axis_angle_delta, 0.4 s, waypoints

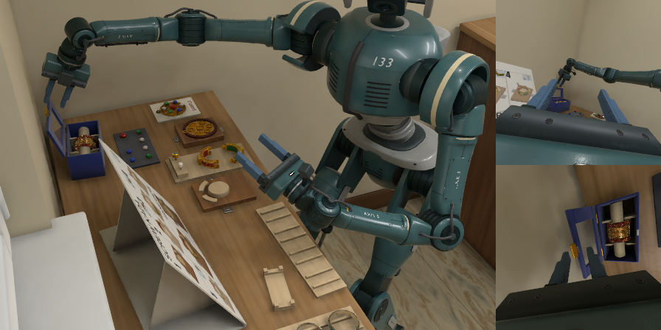R 608 -604 206, 35 -30 -89, -76 46 -46, 32. L 421 -56 233, 13 -90 41, -99 -15 -1, 78. Base. Camera 1187 724 1007, -56 -58 -60, -72 70 -1

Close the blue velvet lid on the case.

right position: 1.0 0.2 0.2; rotation: -0.80 -0.59 -0.14 0.6
left position: 0.0 0.0 0.0; rotation: 0.34 0.70 0.63 0.7
base: 0.0 0.0 0.0
